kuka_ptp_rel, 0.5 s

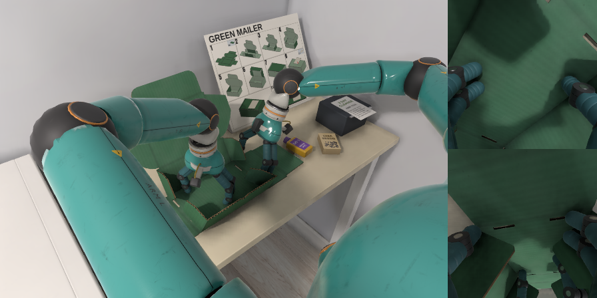R joints 87 72 -64 103 -82 64 56, 525 -168 29, 6 40 -92, -99 14 0, 89, tips 0 -54 145, 12 53 147, -12 53 146. L joints 127 34 -106 86 -73 60 109, 517 -22 19, 3 -7 -100, 81 59 -2, 84, tips 0 51 145, 12 -50 146, -12 -49 147. Torso joints 386. Base. Camera 62 297 617, 60 -49 -64, -62 -78 2

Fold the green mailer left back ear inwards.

R: PTP_REL {A1 5.60, A2 -6.02, A3 -3.79, A4 3.17, A5 -6.52, A6 7.61, A7 8.58}
R: GRIP(89.5)
L: GRIP(87.1)
